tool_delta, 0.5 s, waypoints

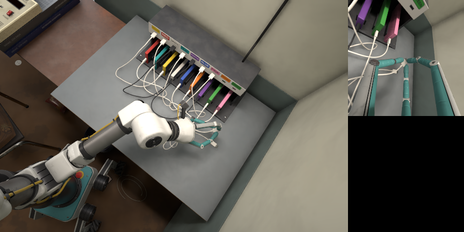R 213 737 192, 81 56 18, 47 -43 -77, 13, tips 0 -15 199, 8 5 198, -12 7 200. Base. Camera 841, 8 95 31, 100 -8 0

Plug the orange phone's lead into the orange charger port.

R550432489550532457487t500505499i500500500m505495498 B500500500
